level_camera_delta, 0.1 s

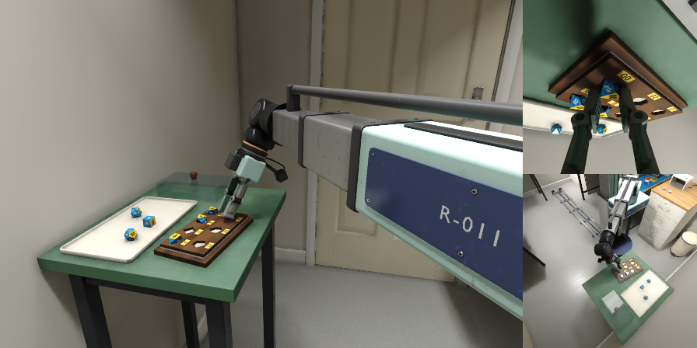R -85 293 645, -43 88 -18, 40 0 -92, 22. Base. Camera 337, -1 31 95, 100 2 0

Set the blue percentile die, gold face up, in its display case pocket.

R500501500500500500515 B500500500
